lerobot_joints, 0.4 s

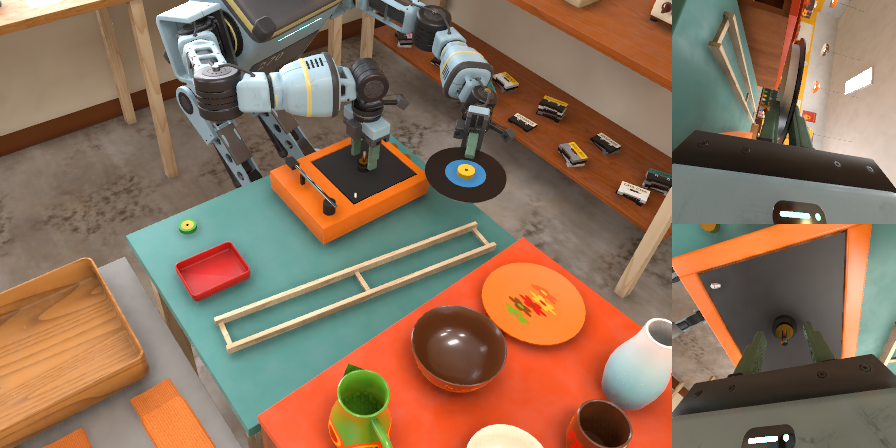R joints 140 36 -99 91 -77 91 -22, 562 -192 92, 0 0 -100, 97 -24 0, 52. L joints 118 9 -93 46 11 28 -14, 765 -73 132, 43 -90 -1, 1 0 100, 13. Torso joints 298. Camera 1231 -1097 1030, -44 54 -72, 75 66 3
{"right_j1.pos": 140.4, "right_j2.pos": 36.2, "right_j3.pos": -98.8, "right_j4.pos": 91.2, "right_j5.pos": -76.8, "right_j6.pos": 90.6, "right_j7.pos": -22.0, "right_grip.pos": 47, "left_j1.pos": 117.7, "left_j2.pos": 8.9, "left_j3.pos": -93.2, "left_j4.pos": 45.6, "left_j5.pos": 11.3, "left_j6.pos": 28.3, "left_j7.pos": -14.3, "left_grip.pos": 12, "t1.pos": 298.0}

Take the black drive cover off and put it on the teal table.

{"right_j1.pos": 139.8, "right_j2.pos": 36.4, "right_j3.pos": -100.7, "right_j4.pos": 92.2, "right_j5.pos": -77.5, "right_j6.pos": 88.1, "right_j7.pos": -21.6, "right_grip.pos": 47, "left_j1.pos": 117.3, "left_j2.pos": 9.0, "left_j3.pos": -92.4, "left_j4.pos": 45.7, "left_j5.pos": 11.5, "left_j6.pos": 28.4, "left_j7.pos": -15.1, "left_grip.pos": 0, "t1.pos": 297.9}
